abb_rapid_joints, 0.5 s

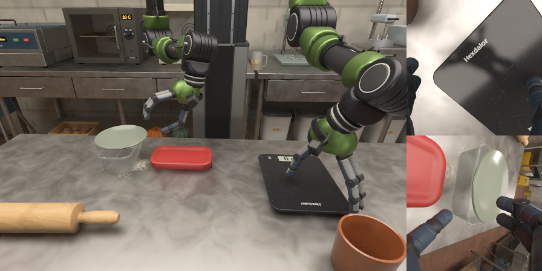R joints -32 -10 109 -12 -101 95, 407 -174 106, 33 -72 -61, 25 -56 79, 53, tips 0 -36 145, 12 35 147, -12 35 147. L joints 5 29 57 25 -113 38, 598 221 50, 9 -1 -100, -76 -65 -6, 126, tips 0 75 145, 12 -74 147, -12 -74 147. Torso joints 813. Camera 1020 -4 387, -88 -5 -46, -6 100 0
T_ROB_R: MoveAbsJ [-31.9,-9.8,109.4,-12.4,-100.8,95.3], vmax, fine, tool0;
T_ROB_R: g_MoveTo 53.4;
T_ROB_R: Set_thumb [0.0,-35.8,145.4];
T_ROB_R: Set_index [11.5,34.7,146.6];
T_ROB_R: Set_middle [-11.5,34.7,146.6];
T_ROB_L: MoveAbsJ [4.9,28.7,56.6,24.6,-112.6,37.9], vmax, fine, tool0;
T_ROB_L: g_MoveTo 126.1;
T_ROB_L: Set_thumb [0.0,75.2,145.4];
T_ROB_L: Set_index [11.5,-74.1,146.5];
T_ROB_L: Set_middle [-11.5,-74.1,146.5];
Set_torso [812.8];

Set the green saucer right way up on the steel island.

T_ROB_R: MoveAbsJ [-28.6,-10.1,107.1,-12.3,-97.5,92.6], vmax, fine, tool0;
T_ROB_R: g_MoveTo 26.4;
T_ROB_R: Set_thumb [0.0,-23.9,144.5];
T_ROB_R: Set_index [11.5,23.2,145.7];
T_ROB_R: Set_middle [-11.5,23.2,145.7];
